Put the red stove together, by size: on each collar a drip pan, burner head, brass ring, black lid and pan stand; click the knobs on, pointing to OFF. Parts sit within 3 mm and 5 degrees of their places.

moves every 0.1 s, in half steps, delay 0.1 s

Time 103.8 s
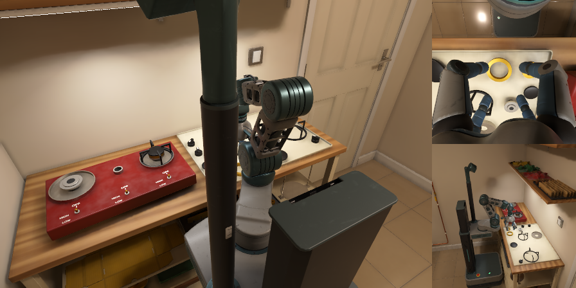C534 R517655458500600500405500532089t500446657i554500657m500554657r446500657e540563395

R506524501e519492523
R500512500500500500500
hold
hold
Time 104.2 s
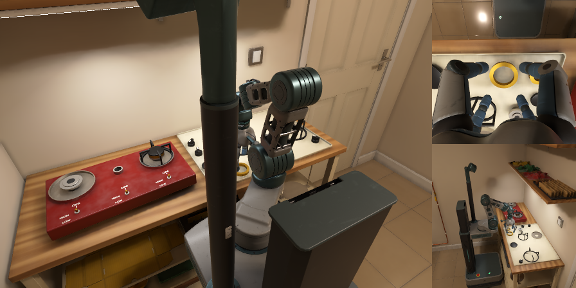C534 R519660459500600500406500533089t500446657i554500657m500554657r446500657e545561400

R498498501
R498502501
R500518503e503496518
R500534503e505492534
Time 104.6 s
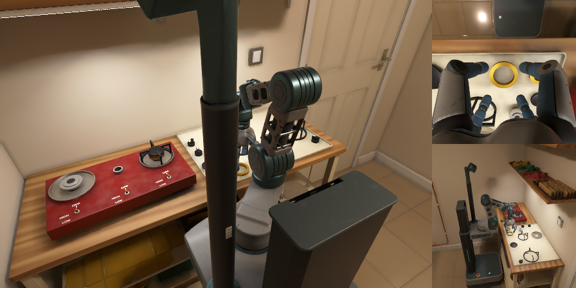C534 R519661459500600500406500533089t500446657i554500657m500554657r446500657e545561401

R500542503e503492538
R498540501e499494536
R499532498t500506500i490500499m500490499r510500499e497496527
R502522499t500503500i497500500m500497500r503500500e499498518
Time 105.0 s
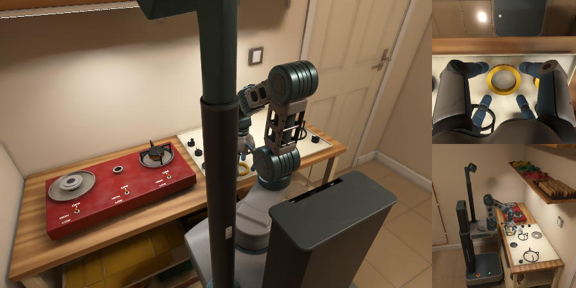C534 R519669459500600500406500533088t500446657i554500657m500553657r446500657e545560408

Rt500510499i486500498m500486498r514500498
R500502500t500500501i502500500m500502500r498500500
Rt500504501i500500501m500496501r504500501
Rt500504499i493500499m500494499r506500499
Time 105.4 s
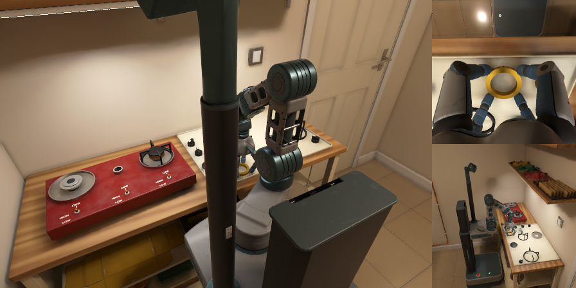C534 R519671459500600500406500533075t500452657i547500657m500546657r453500657e545559410

Rt500513497i478500495m500479495r521500495
Rt500521493i466500488m500468488r532500488
Rt500523493i465500487m500465487r535500487
Rm500466487r534500487
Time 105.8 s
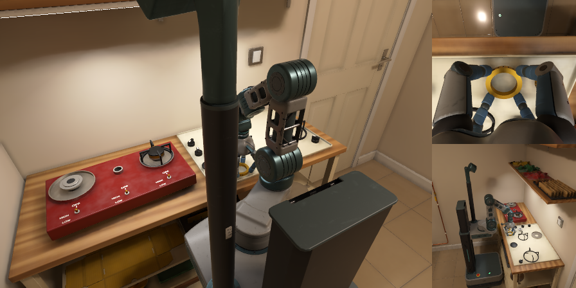C534 R519671459500600500406500533069t500455657i545500657m500543657r456500657e545559411

hold
hold
R497476500
R489450498e527500475
R461428491e531500477
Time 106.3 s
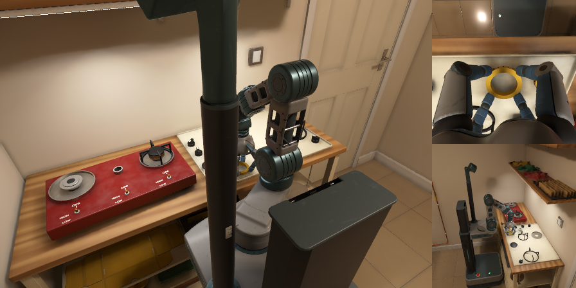C534 R519668459500600500406500533069t500455657i545500657m500543657r456500657e546559409

R434420484e520500487
R406426480
R391436476
R384448474
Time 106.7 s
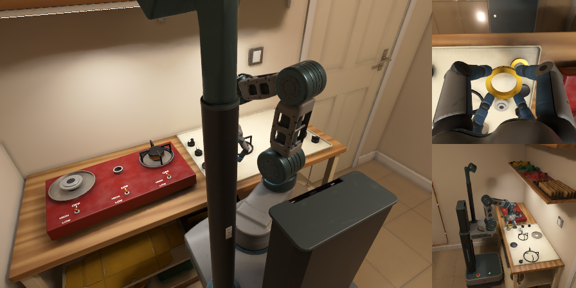C534 R504653456500600500406500533069t500455657i545500657m500543657r456500657e550560406

R381456474
R378464473
R378470473
R377474472
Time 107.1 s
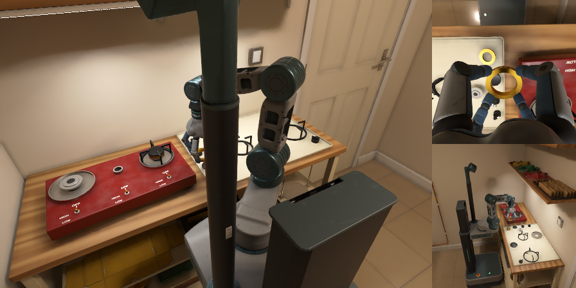C534 R479644450500600500406500533069t500455657i545500657m500543657r456500657e540559413

R377476472
R375480473
R375482473
R375484473
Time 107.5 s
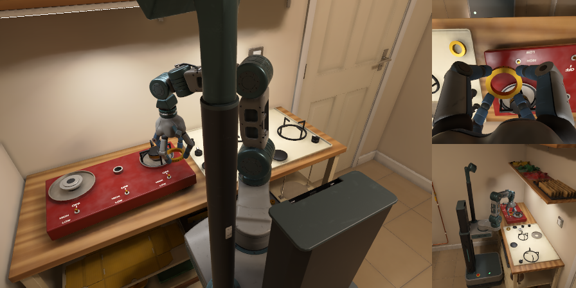C534 R456640445501600500406501533069t500455657i545500657m500543657r456500657e522560420

R375486473
R375490473
R375492473
R376494470
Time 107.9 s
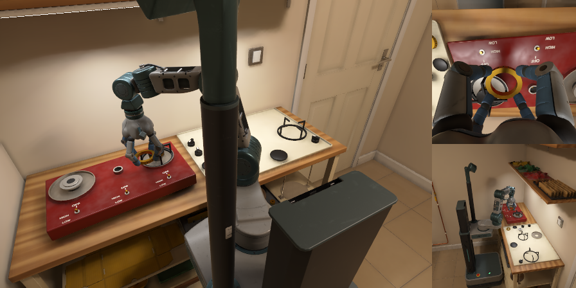C534 R426637438501600500406501533069t500455657i545500657m500543657r456500657e499562423

R374498471
R374502471
R375504473
R375508473
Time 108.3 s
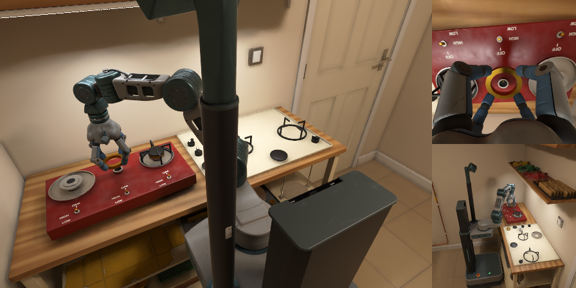C534 R400637432501600499406501533069t500455657i545500657m500543657r456500657e474568421

R377512472
R385518473
R399524478
R420528482
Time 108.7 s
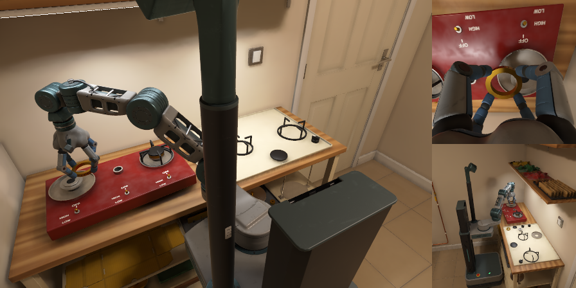C534 R375640426501600500406501533069t500455657i545500657m500543657r456500657e449580417

R439530488
R462530493
R482526499
R494514502e498510507
